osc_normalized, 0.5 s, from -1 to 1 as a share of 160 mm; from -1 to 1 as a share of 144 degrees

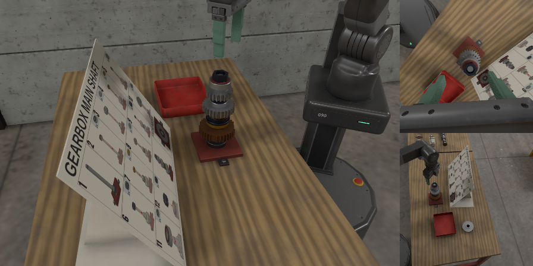R 507 -336 276, 0 0 -100, 99 -17 0, 78. Base. Camera 1137 -200 537, -75 -23 -61, -31 95 2

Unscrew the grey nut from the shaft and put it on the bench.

[0.046, -0.043, -0.211, 0.001, -0.001, -0.126, 0.05, 0.000, 0.000, 0.000]
